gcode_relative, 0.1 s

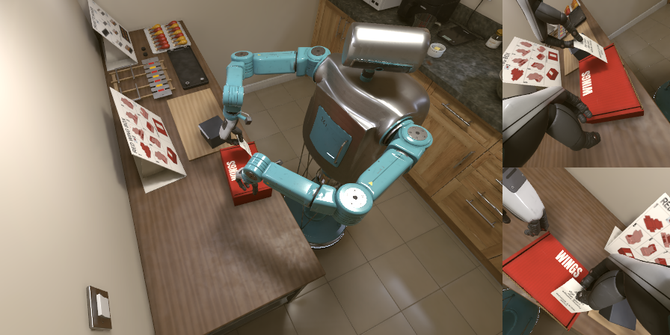R 450 -161 1083, -49 8 -87, 85 -15 -50, 0, tips 16 40 124, 21 51 124, 5 50 125. L 503 32 1034, -8 25 -97, -27 93 26, 30, tips 15 -24 125, 21 -69 125, 4 -69 125. Base. Camera 724 465 1897, -26 -50 -83, -88 47 -1

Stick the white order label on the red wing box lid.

T1 G91 G1 X-2.7 Y10.7 Z-1.5 A-0.2 B0.0 C-0.7 S0.0
T2 G91 G1 X0.0 Y0.0 Z0.0 A0.0 B0.0 C0.0 S30.3
